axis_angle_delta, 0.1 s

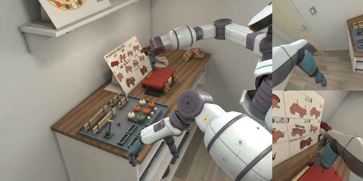R 837 -366 107, 3 -6 -100, 51 -86 6, 0, tips 24 42 133, 27 69 135, 9 56 78. L 378 538 269, 1 0 -100, -83 -56 -1, 119, tips 21 14 152, 30 -130 154, 6 -130 154. Base. Camera 120 1052 897, 44 -72 -53, -87 -49 -6

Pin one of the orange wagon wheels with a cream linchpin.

right position: 0.1 -0.1 -0.7; rotation: 0.38 -0.85 -0.37 0.1; gripper: 0.0; thumb: 0.1 0.5 -0.2; index: 0.1 -0.5 -0.3; middle: 0.0 0.0 0.0
left position: 0.0 0.0 0.0
